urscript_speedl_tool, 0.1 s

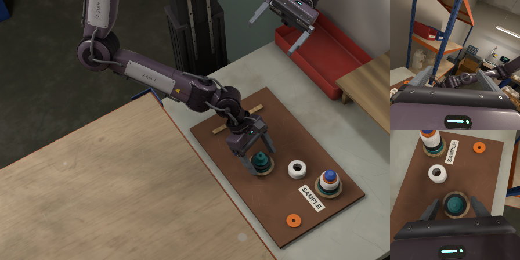R 49 1382 879, 39 86 -33, -64 0 -76, 77. L 86 1050 1025, -63 7 -78, -75 -31 58, 110. Base. Camera 1429, -8 81 58, 100 10 0

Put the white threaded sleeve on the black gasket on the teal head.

speedl(in_tool([0.085, -0.023, -0.047, 0.07, 0.00, -0.06]), a=5) # right
rq_move(76) # right
speedl(in_tool([0.000, 0.000, 0.000, 0.00, 0.00, 0.00]), a=5) # left
rq_move(0) # left
set_base([0.000, 0.000, 0.00])
